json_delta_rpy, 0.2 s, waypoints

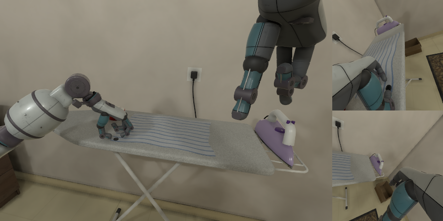R 641 48 1183, 0 0 -100, 100 0 0, 83, tips 21 -14 152, 22 126 154, 8 54 93. L 538 553 888, 0 -1 -100, -97 26 0, 17, tips 24 -32 133, 26 -84 135, 8 -54 93. Camera 352 -84 1267, 52 77 -37, 83 -55 4

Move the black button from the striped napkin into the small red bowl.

{"right": {"position": {"x": 0.0, "y": -0.1, "z": 0.0}, "thumb": {"thumb_x": -0.1, "thumb_y": 0.2, "thumb_z": 0.1}, "index": {"index_x": -0.2, "index_y": 4.0, "index_z": -1.5}, "middle": {"middle_x": 0.0, "middle_y": 0.4, "middle_z": -0.3}}, "left": {"position": {"x": 0.0, "y": 0.0, "z": -4.0}, "rotation": {"roll": -0.1, "pitch": 0.0, "yaw": 0.0}, "thumb": {"thumb_x": -0.1, "thumb_y": 0.1, "thumb_z": 0.0}, "index": {"index_x": -0.2, "index_y": -0.4, "index_z": 0.2}, "middle": {"middle_x": 0.0, "middle_y": 0.0, "middle_z": 0.1}}}
